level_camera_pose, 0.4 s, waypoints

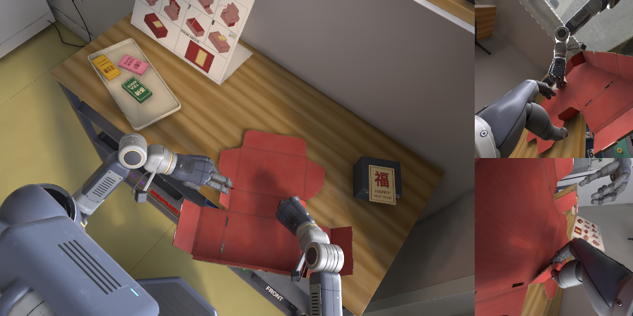R 243 1033 353, 38 73 57, -84 1 54, 0, tips 7 42 122, 22 47 124, 7 57 126, -10 43 56, -22 42 51. L 3 965 385, 44 90 1, -88 43 19, 74, tips 15 -3 124, 23 -91 126, 6 -92 125, -10 -40 66, -21 -39 59. Base. Camera 1889, 7 89 44, 100 -8 0
R561758338538573557416501554000t500500500i500500500m500500500r500500500l500500500 L501741346544590501412543519074t500500500i500500500m500500500r500500500l500500500 B500500500

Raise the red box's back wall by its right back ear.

R561759338538573557416501554000t516519492i500499500m497479487 L504744346541591509409539515061t500493500i501505500m500508500
